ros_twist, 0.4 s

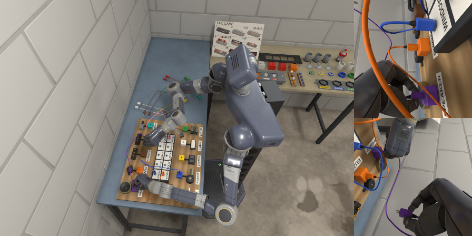R 518 27 211, 76 -26 -59, 38 92 8, 3, tips 16 33 124, 16 58 125, 6 45 63, -10 43 56, -22 42 51. L 588 221 58, 73 11 -67, -28 95 -15, 0, tips 10 -37 124, 17 -58 127, 6 -45 63, -10 -43 56, -22 -42 51. Base. Camera 398 709 1289, -5 -61 -79, -100 9 0

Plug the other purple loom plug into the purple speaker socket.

right_twist: {linear: {x: 0.000, y: 0.000, z: 0.000}, angular: {x: 0.00, y: 0.00, z: 0.00}}
right_gripper: {position: 0.000}
right_thumb: {thumb_x: 0.000, thumb_y: 0.000, thumb_z: 0.000}
right_index: {index_x: 0.000, index_y: 0.000, index_z: 0.000}
right_middle: {middle_x: 0.000, middle_y: 0.000, middle_z: 0.000}
right_ring: {ring_x: 0.000, ring_y: 0.000, ring_z: 0.000}
right_little: {little_x: 0.000, little_y: 0.000, little_z: 0.000}
left_twist: {linear: {x: 0.000, y: 0.000, z: 0.000}, angular: {x: 0.00, y: 0.00, z: 0.00}}
left_gripper: {position: 0.012}
left_thumb: {thumb_x: -0.007, thumb_y: 0.089, thumb_z: 0.026}
left_index: {index_x: -0.016, index_y: -0.097, index_z: 0.032}
left_middle: {middle_x: 0.000, middle_y: 0.004, middle_z: 0.026}
left_ring: {ring_x: 0.001, ring_y: 0.008, ring_z: 0.025}
left_little: {little_x: -0.001, little_y: 0.005, little_z: 0.014}
cmd_vel: {linear: {x: 0.000, y: 0.000}, angular: {z: 0.000}}
